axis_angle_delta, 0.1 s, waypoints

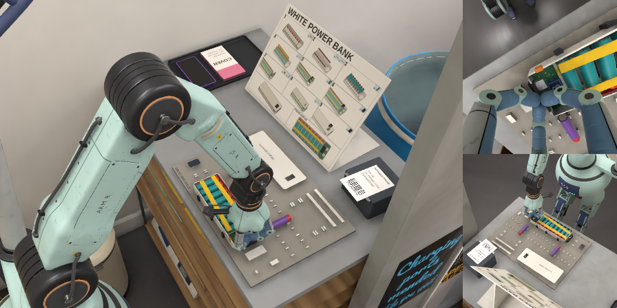R 383 18 32, 1 -2 -100, 85 53 -1, 1, tips 0 -8 132, 9 5 133, -7 2 131. Base. Camera 40 -531 1062, 32 59 -74, 88 -48 0

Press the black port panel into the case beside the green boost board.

position: 0.0 0.0 0.0; rotation: -0.34 -0.94 0.05 0.4; gripper: 0.0; thumb: 0.0 0.1 -0.1; index: -0.2 -0.1 -0.1; middle: 0.2 -0.1 -0.1
base: 0.0 0.0 0.0
